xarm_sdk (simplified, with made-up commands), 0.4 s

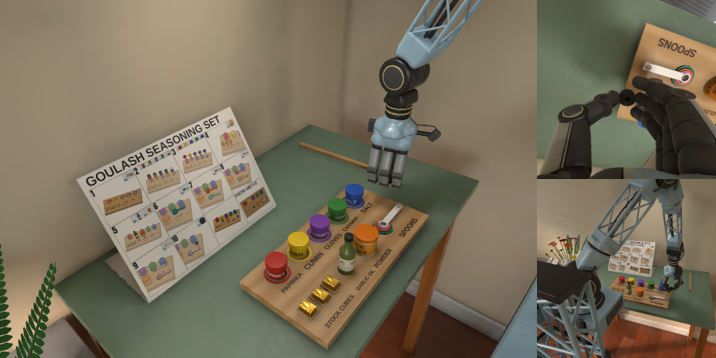R 561 -268 96, 0 0 -100, -31 95 0, 23, tips 0 -23 175, 30 17 177, 0 24 178, -30 19 177. Camera 166 518 686, 60 -55 -58, -70 -72 -5
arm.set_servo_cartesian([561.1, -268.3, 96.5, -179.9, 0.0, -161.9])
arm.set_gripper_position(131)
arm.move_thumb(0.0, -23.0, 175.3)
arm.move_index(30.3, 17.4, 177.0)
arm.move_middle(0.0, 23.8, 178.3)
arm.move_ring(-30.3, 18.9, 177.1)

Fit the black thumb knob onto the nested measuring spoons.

arm.set_servo_cartesian([536.8, -257.7, 98.3, -180.3, 0.0, -133.7])
arm.set_gripper_position(51)
arm.move_thumb(0.0, -22.0, 175.3)
arm.move_index(30.3, 19.4, 178.0)
arm.move_middle(0.0, 18.8, 177.3)
arm.move_ring(-30.3, 20.9, 178.1)
